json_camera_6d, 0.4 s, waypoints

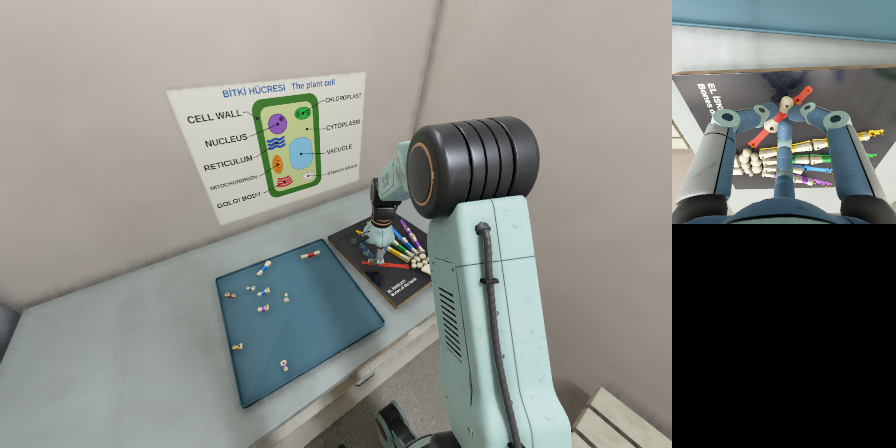R 127 109 769, -1 77 64, -6 -64 77, 12, tips 0 -17 146, 10 7 144, -10 7 144. Base. Camera 646, 0 -77 -64
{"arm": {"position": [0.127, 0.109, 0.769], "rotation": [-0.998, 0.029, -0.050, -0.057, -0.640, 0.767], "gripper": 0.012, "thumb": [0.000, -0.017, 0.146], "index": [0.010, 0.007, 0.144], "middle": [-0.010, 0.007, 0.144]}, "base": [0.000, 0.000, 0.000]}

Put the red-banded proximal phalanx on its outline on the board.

{"arm": {"position": [0.147, 0.106, 0.791], "rotation": [-0.994, -0.077, 0.083, 0.113, -0.646, 0.755], "gripper": 0.000, "thumb": [0.000, -0.013, 0.144], "index": [0.009, 0.005, 0.143], "middle": [-0.010, 0.006, 0.143]}, "base": [-0.001, 0.000, 0.000]}
